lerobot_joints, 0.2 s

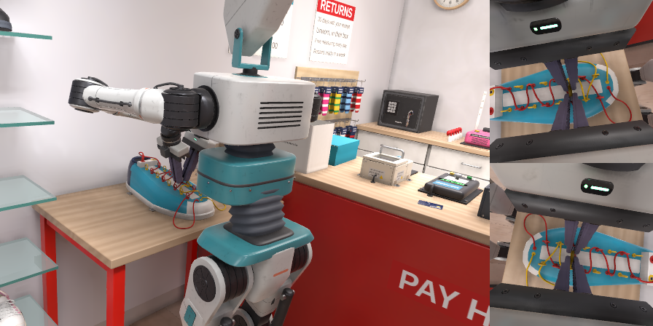R joints 95 34 -112 112 82 -54 -18, 430 -55 882, 13 28 -95, 98 11 16, 7. L joints 89 24 -106 110 72 -55 5, 426 -19 881, 19 -33 -93, -98 -10 -16, 8. Torso joints 387. Base. Camera -769 788 1357, 70 -67 -26, -67 -74 10
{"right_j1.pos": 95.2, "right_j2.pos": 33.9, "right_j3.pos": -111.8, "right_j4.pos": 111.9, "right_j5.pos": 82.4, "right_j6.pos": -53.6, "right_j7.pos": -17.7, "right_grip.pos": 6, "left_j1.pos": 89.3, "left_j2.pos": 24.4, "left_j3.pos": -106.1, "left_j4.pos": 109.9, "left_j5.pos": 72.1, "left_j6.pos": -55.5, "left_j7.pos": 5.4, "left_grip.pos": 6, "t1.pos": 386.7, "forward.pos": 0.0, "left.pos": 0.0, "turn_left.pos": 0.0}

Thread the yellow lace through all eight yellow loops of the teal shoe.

{"right_j1.pos": 95.2, "right_j2.pos": 33.9, "right_j3.pos": -111.8, "right_j4.pos": 111.9, "right_j5.pos": 82.4, "right_j6.pos": -53.6, "right_j7.pos": -17.5, "right_grip.pos": 0, "left_j1.pos": 89.3, "left_j2.pos": 24.4, "left_j3.pos": -106.1, "left_j4.pos": 109.9, "left_j5.pos": 72.1, "left_j6.pos": -55.4, "left_j7.pos": 5.4, "left_grip.pos": 15, "t1.pos": 386.7, "forward.pos": 0.0, "left.pos": 0.0, "turn_left.pos": 0.0}
